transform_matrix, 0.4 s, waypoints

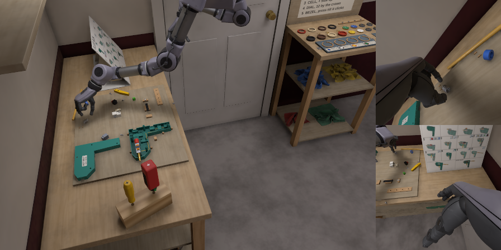R 222 -64 1049, -37 43 -82, 92 6 -39, 96, tips 15 -12 123, 26 105 124, 5 106 125, -16 106 122, -40 102 103. L 554 459 921, -5 29 -96, -86 -50 -10, 17, tips 15 -24 125, 22 -68 126, 5 -43 74, -11 -40 66, -27 -38 59. Base. Camera -216 1402 1846, 20 -71 -68, -97 -24 -4
right matrix: 0.120 0.921 -0.370 0.222 0.899 0.057 0.435 -0.064 0.422 -0.385 -0.821 1.049; gripper: 0.096; thumb: 0.015 -0.012 0.123; index: 0.026 0.105 0.124; middle: 0.005 0.106 0.125; ring: -0.016 0.106 0.122; little: -0.040 0.102 0.103
left matrix: 0.504 -0.862 -0.054 0.554 -0.819 -0.497 0.286 0.459 -0.273 -0.100 -0.957 0.921; gripper: 0.017; thumb: 0.015 -0.024 0.125; index: 0.022 -0.068 0.126; middle: 0.005 -0.043 0.074; ring: -0.011 -0.040 0.066; little: -0.027 -0.038 0.059
base: 0.000 0.000 0.000

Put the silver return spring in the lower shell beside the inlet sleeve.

right matrix: 0.120 0.921 -0.371 0.222 0.899 0.058 0.435 -0.064 0.422 -0.385 -0.821 1.049
left matrix: 0.072 -0.994 0.087 0.559 -0.960 -0.046 0.278 0.468 -0.272 -0.103 -0.957 0.923
